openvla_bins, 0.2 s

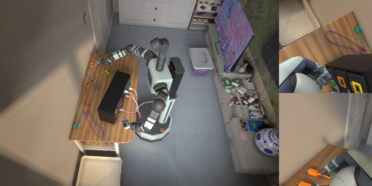R -502 -337 2112, -78 42 47, -12 -83 54, 13, tips 13 22 105, 13 57 105, 5 37 62, -8 34 55. L -133 228 1566, -48 -63 61, 40 -78 -49, 24, tips 12 -21 104, 18 -58 106, 3 -57 105, -10 -58 102. Base. Camera 1658, 5 -55 -83

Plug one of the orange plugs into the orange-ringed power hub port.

120 131 132 128 126 125 41 128 128 128 128 128 128 128 128 128 128 128 128 128 128 128 128 128 128 74 128 128 128 128 128 128 128 128 128 128 128 128 128 128 128
